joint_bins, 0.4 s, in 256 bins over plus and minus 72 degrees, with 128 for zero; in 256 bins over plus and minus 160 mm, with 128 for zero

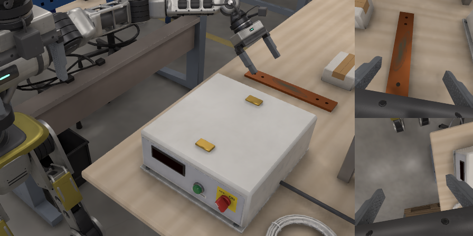R joints 143 16 -98 83 140 -103 69, 340 -33 353, 0 0 -100, 0 100 0, 110. L joints 137 100 -129 62 -66 58 -52, 409 692 83, 74 -5 -67, -10 -99 -4, 110. Torso joints 425. Camera 849 -278 725, -48 59 -65, 77 63 0

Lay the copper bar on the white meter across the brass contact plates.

128 128 128 127 128 127 128 255 117 121 127 120 141 120 130 255 127
